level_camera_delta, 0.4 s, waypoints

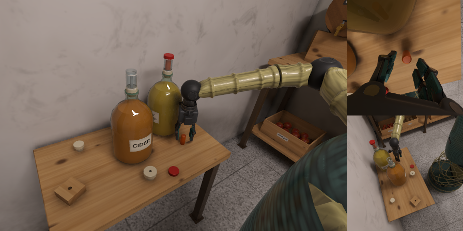R 109 587 692, 1 100 0, 100 -1 1, 52. Camera 656, 6 57 82, 99 -10 0

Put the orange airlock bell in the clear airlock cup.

R500504499500500500500
